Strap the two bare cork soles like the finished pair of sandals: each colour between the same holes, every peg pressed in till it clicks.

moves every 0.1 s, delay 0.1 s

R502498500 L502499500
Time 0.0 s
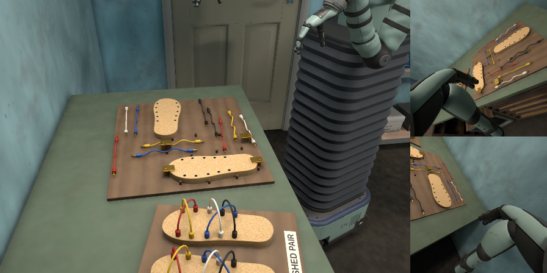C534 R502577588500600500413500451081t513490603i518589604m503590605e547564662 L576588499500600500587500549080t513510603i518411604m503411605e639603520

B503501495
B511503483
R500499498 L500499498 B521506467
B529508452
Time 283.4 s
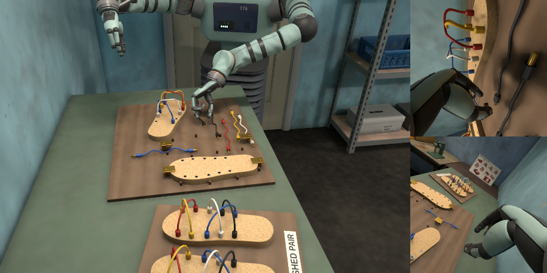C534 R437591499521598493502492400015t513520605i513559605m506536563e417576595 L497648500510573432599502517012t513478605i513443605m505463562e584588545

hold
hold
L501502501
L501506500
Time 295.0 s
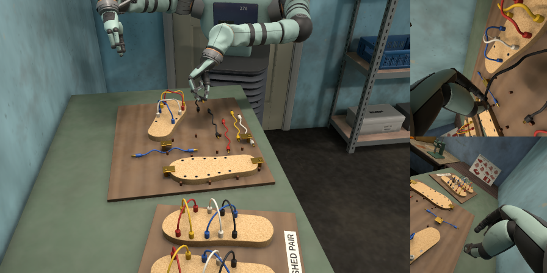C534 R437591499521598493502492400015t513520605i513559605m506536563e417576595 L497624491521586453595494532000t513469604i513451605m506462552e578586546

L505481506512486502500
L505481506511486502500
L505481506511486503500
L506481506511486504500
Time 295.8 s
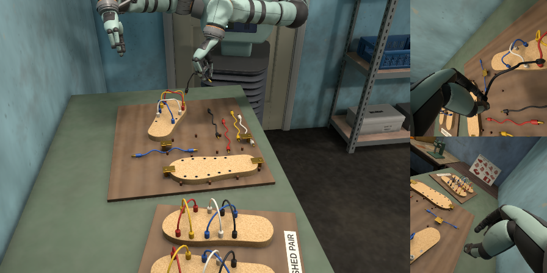C534 R437591499521598493502492400015t513520605i513559605m506536563e417576595 L501609498523597496574485566000t513469604i513451605m506462552e574575547

L505483507510485506500
L504485508509485507500
L501488508509485507500
L497492509509486507500
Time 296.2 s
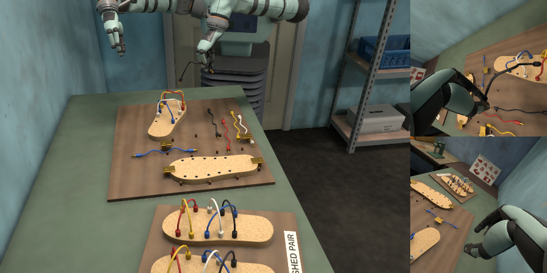C534 R437591499521598493502492400015t513520605i513559605m506536563e417576595 L501604501512598514559481579000t513469604i513450605m506462552e574571548

L494495510508486508500
R505501502 L492498511507485508500
R510504504 L490500511507485508500
R516508507 L489501511507485509500e500499501
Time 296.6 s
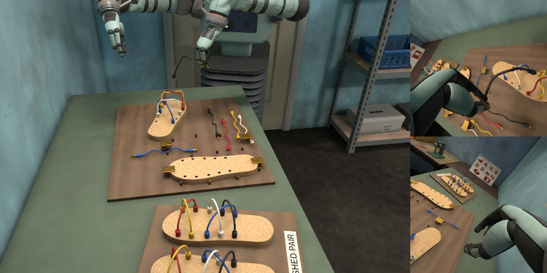C534 R438593500521598493502492400015t513520605i513559605m506536563e416577595 L497603505495596527542478588000t513469604i513450605m506462552e574571548

R522512510 L489502512507485509500
R527515511 L491501511506486508500
R529517511 L492501509504488508500
R529517511 L494500507503491506500
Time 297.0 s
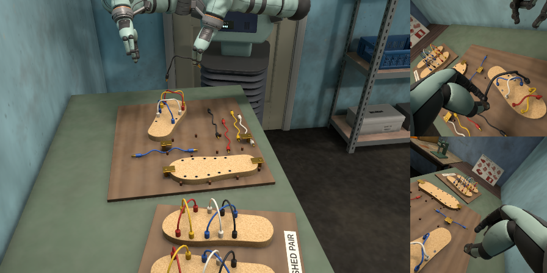C534 R449600504521598493502492400015t513520605i513559605m506536563e414579598 L491604510477592532526474593000t513469604i513450605m506462552e575571548

R527515511 L497500506502493504500
R520511509 L498499504501496503500
R514508506 L500499503501498502500
R508503503
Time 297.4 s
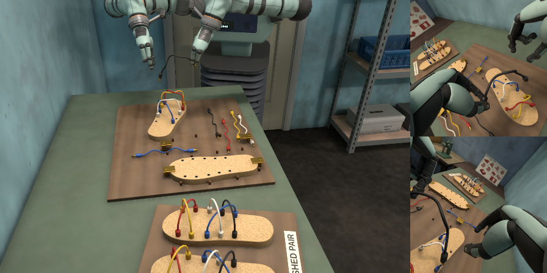C534 R458606508521598493502492400015t513520605i513559605m506536563e413581598 L489604511470590532520473594000t513469604i513450605m506462552e576571548

L501498501
L501498501
hold
hold
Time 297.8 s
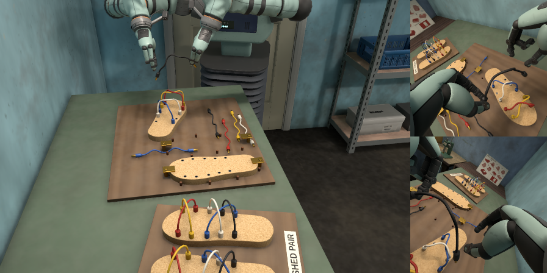C534 R459606508521598493502492400015t513520605i513559605m506536563e414581598 L489604511470590532520473594000t513469604i513450605m506462552e576571548

hold
hold
hold
hold
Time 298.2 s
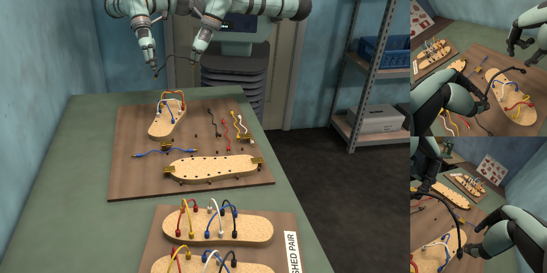C534 R459606508521598493502492400015t513520605i513559605m506536563e414581598 L489604511470590532520473594000t513469604i513450605m506462552e576571548

hold
hold
hold
hold
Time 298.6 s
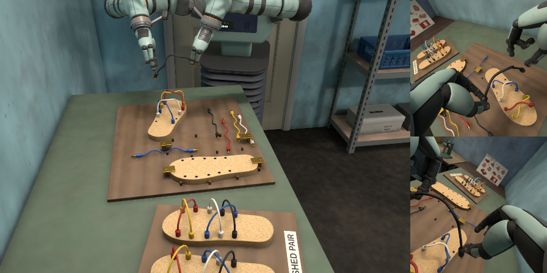C534 R459606508521598493502492400015t513520605i513559605m506536563e414581598 L489604511470590532520473594000t513469604i513450605m506462552e576571548

Lt502487495
hold
hold
hold
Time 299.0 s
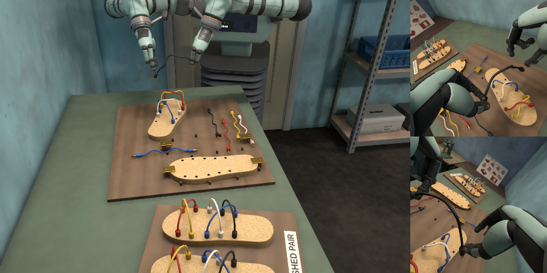C534 R458606508521598493502492400015t513520605i513559605m506536563e414581598 L489604511470590532520473594000t513469604i513450605m506462552e576571548

hold
hold
hold
hold
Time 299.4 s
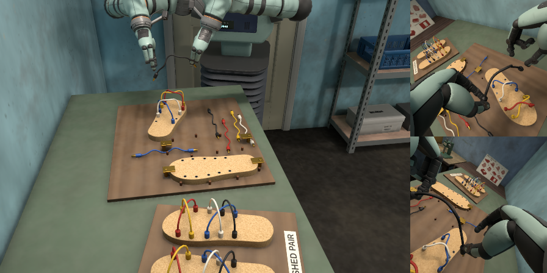C534 R458606508521598493502492400015t513520605i513559605m506536563e414581598 L489604511470590532520473594000t513469604i513450605m506462552e576571548

hold
hold
hold
R501501503501502500500
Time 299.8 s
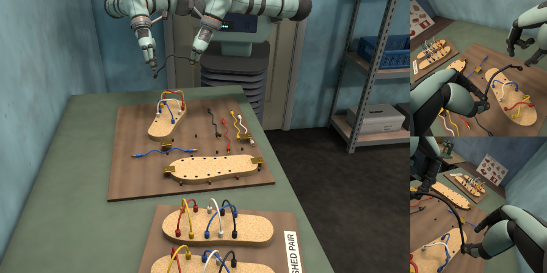C534 R458606508521598493502492400015t513520605i513559605m506536563e414581598 L489604511470590532520473594000t513469604i513450605m506462552e576571548

R500505505501505500500
R500510505500507501500
R501513505500508501500
R501512504
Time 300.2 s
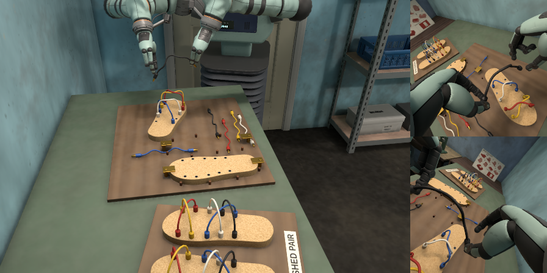C534 R458611509520598492493493401015t513520605i513559605m506536563e413582599 L489604511470590532520473594000t513469604i513450605m506462552e576571548

R502509502501502500500t500503500i500497500
R502505501t500505499m500500499
R502501501t501509498i501492498m500500498
Rt500502500i500498500m499500500
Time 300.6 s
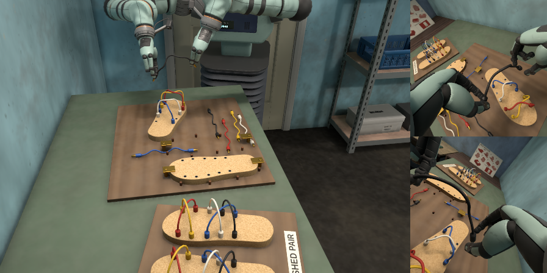C534 R458614510520598492491494401009t513524604i513555605m506536562e413583599 L489605511470590532520473594000t513469604i513450605m506462552e576571548

Rt500505499i500495499m500500499
Rt500498500i500501500m500500501
Rt500497501i500502501
Ri500503501
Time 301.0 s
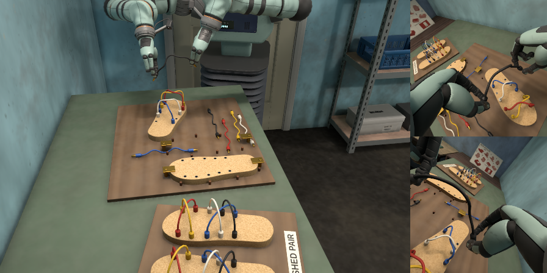C534 R458614510520598492491494401007t513525604i513554605m505536562e413583599 L489604511470590532520473594000t513469604i513450605m506462552e576571548

Rt500501501i500499501
Rt500505500i500495500
Rt500506500i500494500
Rt500506500i501493500
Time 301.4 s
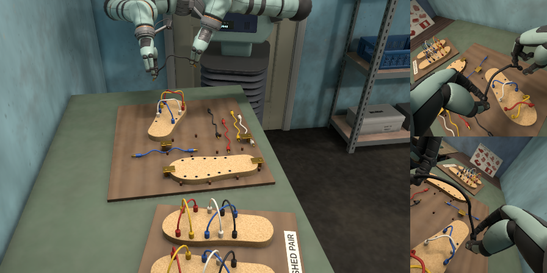C534 R458614510520598492491494401004t513527605i513551606m505536562e413583599 L489604511470590532520473594000t513469604i513450605m506462552e576571548

Rt500505500i501494500
Rt500503499i501496499
Rt500508497i501491496m500500499
Rt501513495i502487494m500500497
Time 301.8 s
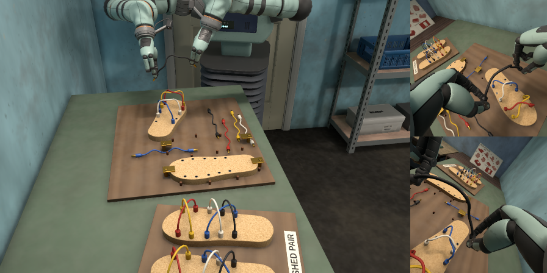C534 R458614510520598492491494401001t513529605i514549606m505536562e413583599 L489604511470590532520473594000t513469604i513450605m506462552e576571548

Rt501514495i502487495
Rt501515495i502487495m500500497
R501499501m500500497 L501499501
R501501499500500499500t502514495 L500502500499500502500
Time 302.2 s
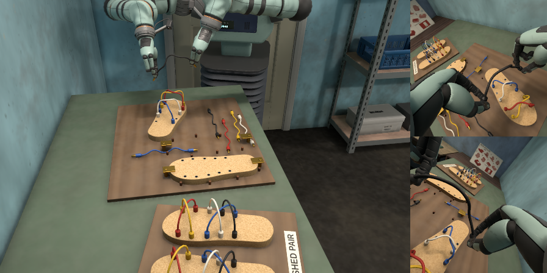C534 R458614510520598492491494401000t513530604i513548605m505537558e413583599 L489605511470590532520473594000t513469604i513450605m506462552e576571548

R500504497500499496500m500500497 L499507499498500505500
R500511494500497492500 L496515496498500509500
R499517491500495488500 L493524493498500513500
R497520489500495485500m500500498 L492529491498500516500
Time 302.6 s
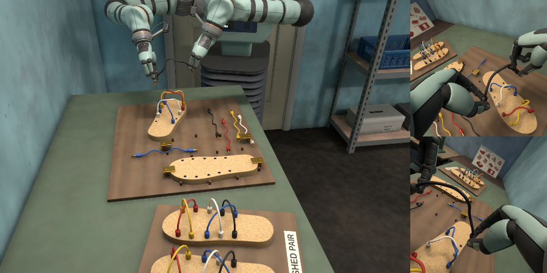C534 R458620507531595494495495400000t513530604i513548605m506537556e413588599 L486612509459586530523478595000t513469604i513450605m506462552e579579546

R497521489501495484500 L491531491497500517500
R498522489501495485500 L491532491497501518500t501488496
R498522488501495485500m500501498 L491532492498502518500
R497522488502495484500 L490533492498502518500
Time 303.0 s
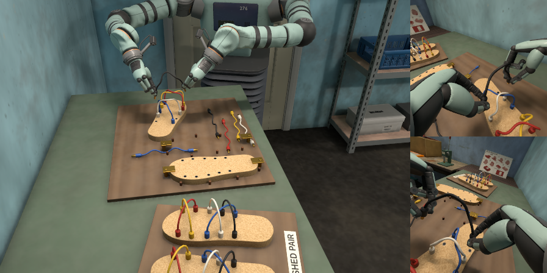C534 R457630501554584499502498400000t513530604i513548605m506537554e416599597 L481626505438573528529488595000t513469604i513451605m506462552e583596546

R497523488502495484500 L490533491498502518500
R499522490501496487500 L492530492499501515500
R500519493501497490500 L494526494499501512500
R500515497501498494500 L497519498499501508500
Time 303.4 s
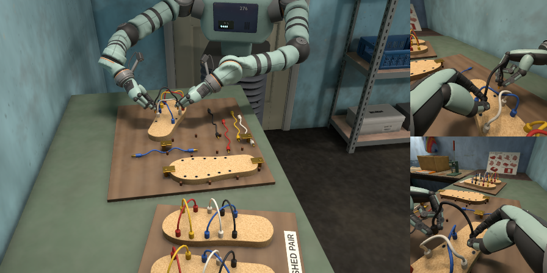C534 R456640496570571506508500400001t513530604i513548605m506538553e424609591 L476640500424558529534497594000t513469604i513451605m506462552e580612550

R501510500 L500512500499500504500
R502505501 L501505501
hold
R501498501500500500500
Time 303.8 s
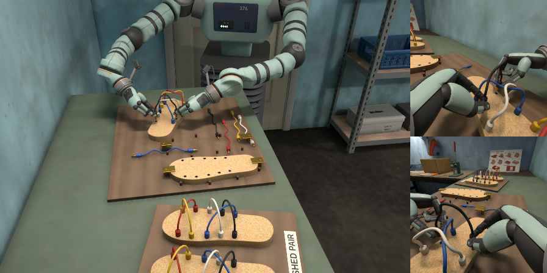C534 R457643496571570507509500400001t513530604i513548605m506538553e426611590 L476644500422556528534499594000t513469604i513451605m506462552e579615552

hold
hold
hold
L501498503
R501499502
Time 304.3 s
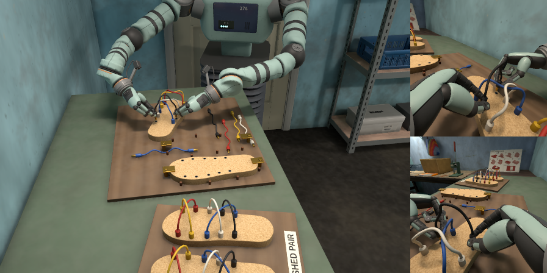C534 R456643496572569507509500400001t513530604i513548605m506538553e426611589 L475644500422556528534499594000t513469604i513451605m506462552e579615552

L502499503
R501500503 L502501503
R501502503 L501502503
R501503502 L501502503
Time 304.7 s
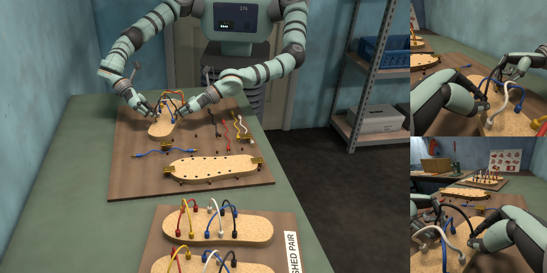C534 R456644496572570507509500400001t513530604i513548605m506538553e426612590 L475645500422556528534499594000t513469604i513451605m506462552e579616552

R501503502499500501500 L501502502500500498500
R502502502499500502500 L501502502499500497500
R502501502 L501501502499500497500
R502501502500500501500 L501500502499500497500
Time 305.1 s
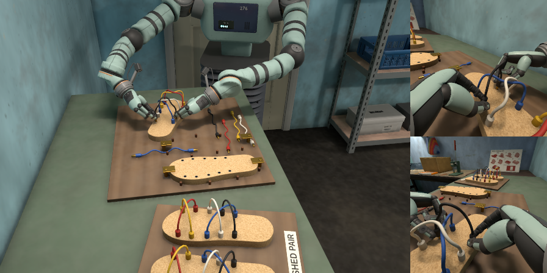C534 R456646496570571506509499400001t513530604i513548605m506538553e426612590 L475647500424559528534499594000t513469604i513451605m506462552e578615552

hold
hold
R501499501
hold
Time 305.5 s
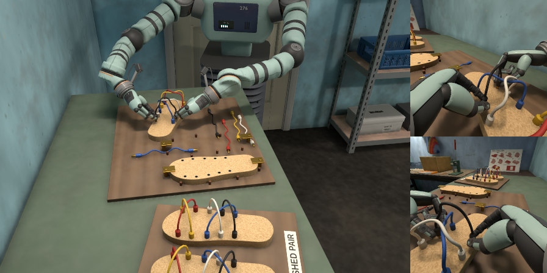C534 R456646496570571506509500400000t513530604i513548605m506538553e426613590 L475647500425560528534499594000t513469604i513451605m506462552e578615552

R501500501 L501500502
L501501502
R501501501 L501502501
R501503501 L501503501
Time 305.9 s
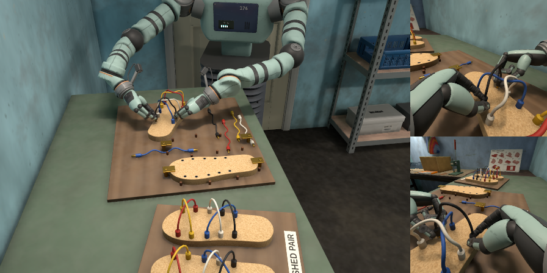C534 R456647496570571506509500400000t513530604i513548605m506538553e427613590 L475647500425560528534499594000t513469604i513451605m506462552e577615552

R501503501 L501503501
hold
R501501501500500501500
hold
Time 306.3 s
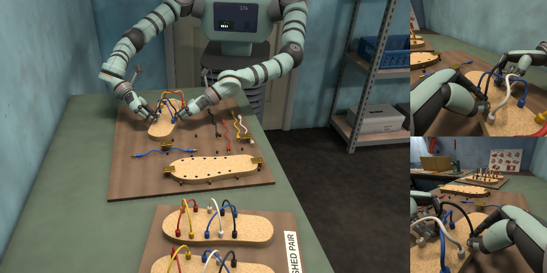C534 R456647496570571506509499400000t514530604i513548605m506538553e427613590 L475648500425560528534499594000t514469604i513451605m506462552e577616552

hold
R501501501500500500500t501510497i502490497 L500501502t500491497i502510497
Rt500503499i500497499 Lt500497499i501503499
R501500501t500499500i500501500 Lt500501500i500499500
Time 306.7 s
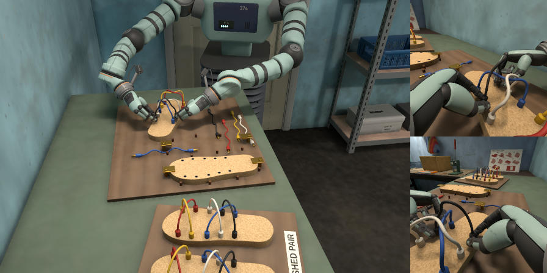C534 R456648496570571506509499400001t515530604i513549606m506538553e427613590 L475648500425560528534499594001t514470605i514450605m506462552e577616552

Rt499499500 L501500502i499499500
Rt499498500i500502500 Lt499502500i499498500
Rt500498500i500502500 Lt500502500i500498500
R502497502t500498500i500502500
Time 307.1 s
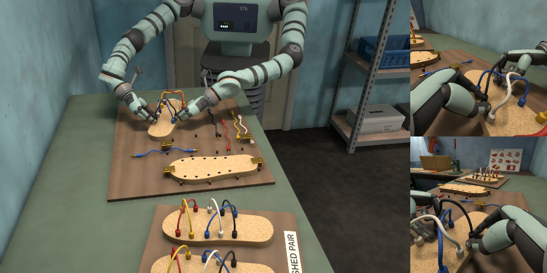C534 R456648496570571506509499400005t514527605i513551606m506538553e427613590 L475649500425560528534499594004t514472605i513448605m506462552e577616552

Ri500502500m500500501 Lt500502500m500500501
Rt499499500m500499504 Lm500500502
R501497501m500499503 L501497502m500501504
R501496501m500499506 L501495502m500501503
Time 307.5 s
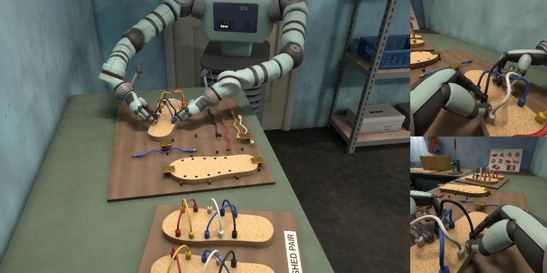C534 R456648496570571506509499400006t514526605i513553606m506537555e427613590 L475649500425560528534499594006t514474605i513448605m506463554e577616552

R502493502t499500500m500500504 L501493501i499500500m500500502
R502491502t499503500i500496500m500500506 L501491501t499496500i500503500m499500507
R503490501t499505500i500494500 L500489501t499494500i500505500
R504489501t499505500i500494500e500493497 L500488500i501505500
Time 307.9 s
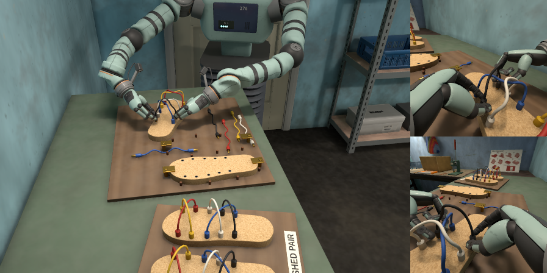C534 R457645496570571506509499400003t513528605i513550606m506536562e426612590 L475645500425560528534499594002t513472605i513449606m505464561e577614552

R503492501t500505500i501493500 L501491500t500499500i501506500
R501495501t500505500i501494499 L501495501i501506500
Rt500505500i501493499 L501496501i501506499
Rt500507499i501493498 L502497502i501506499
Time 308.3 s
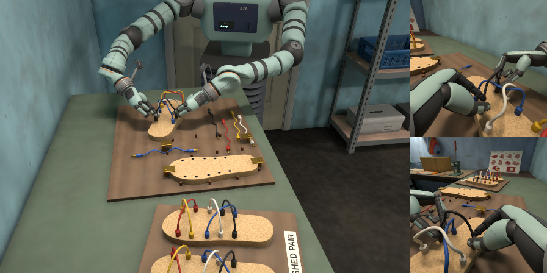C534 R457643496570571506509499400000t513532605i514546606m506536562e425610590 L474643499425560528534499594000t513471605i514456606m505463563e577613551

R501498501t500507499 L502499502i501506498
R500500501t500504499i500496499 L503500502
R500503501t501515495i502485495m500500499 L503503502
R500506500t503525489i505475488m500500497 L503506502
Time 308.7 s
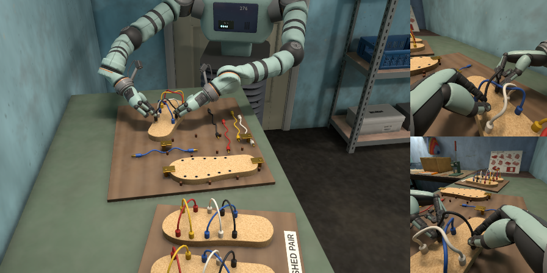C534 R457643496570571506509499400000t513533606i513546606m506536562e425610590 L475644500425560528534499594000t513472605i515458605m505463563e577613551

R500509500t503531485i506470484 L502509501
R501512500t502525488i505476488m500500497 L501511500t499492498i500503499m500500499
R501513499t501520492i503482492m500500497 L501512500t500481493i502513494m500500497
R500511498t500514495i502488495 L501512500t501472487i504522487
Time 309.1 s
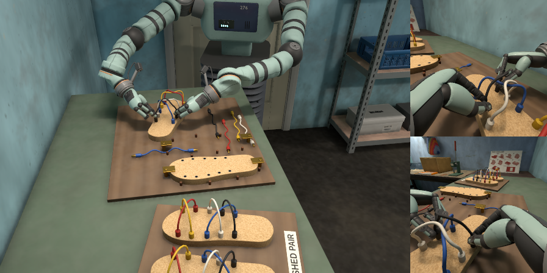C534 R456645496570571505509499400000t514534605i514542605m506537558e428612589 L475645500424559528534499594000t515470605i515459605m505463562e576615552

Rt500510497i501492497 L501512499t502471486i505525485m500500497
R501511498 Lm500500497
Rm500500501
Lm500500497
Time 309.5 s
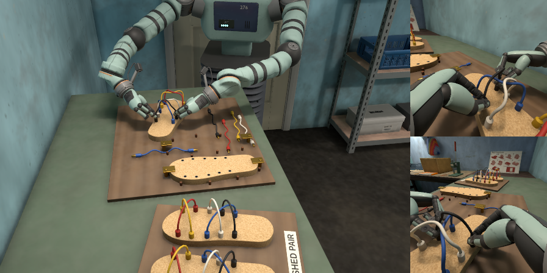C534 R456646496570571505509498400000t515533606i514544606m506537557e428612588 L475646500424559528534499594000t515467604i515459605m505463558e575616553

hold
Lm500500498
Lm501500498
L503506498m501500498
L503503498t501475488m500500498
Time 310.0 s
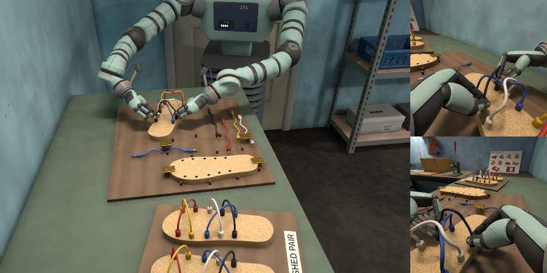C534 R456646496570571505509498400000t516533606i514545606m506537558e428612588 L475646500424559528534499594000t515467604i515459605m506463554e575615553

L503500499t500482492i503517491m500500501e503495497
L503497499t498496498i500501498m500500505
L503495499t497507501i498489501m500500505
L503494499t497509501i498488501m500500505
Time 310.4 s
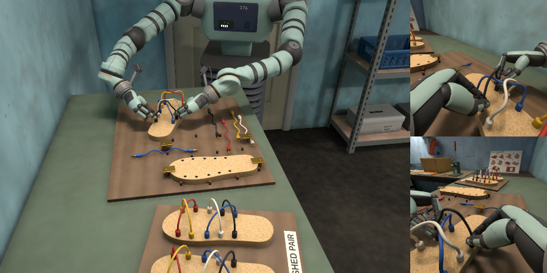C534 R456646495571571506509499400000t516531606i514543605m506537558e428612588 L475646500425560528534499594000t514468604i514455605m506463558e576614552

L502494499t498509501i498489500m500500502
L501496500t499504500i499495500m500500502
R501509501 Lt500501500i500499500m500500502
hold
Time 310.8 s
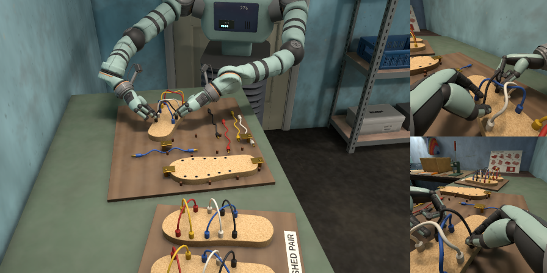C534 R456646495570571506509499400000t516531606i514542605m506537558e428612588 L476644500425560528534499594008t512475604i513446605m506463561e577613551

Lt500496500i500502500
Lt500494500i500505500
hold
Lt501495500i501505500
Lt501495500i501505500
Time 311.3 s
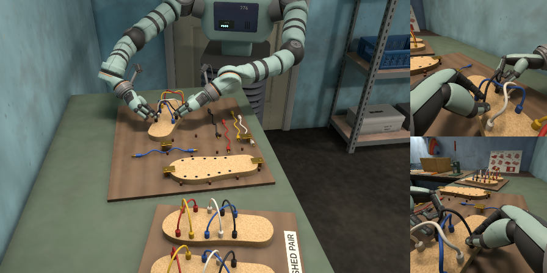C534 R456646495570571506509499400000t516531606i514542605m506537558e428612588 L475644500425560528534499594000t512470605i513451605m506463562e577613551

Lt500495500i500505500
Lt500495500i501505500
Lt500493500i501506499
Lt500492499i501507498
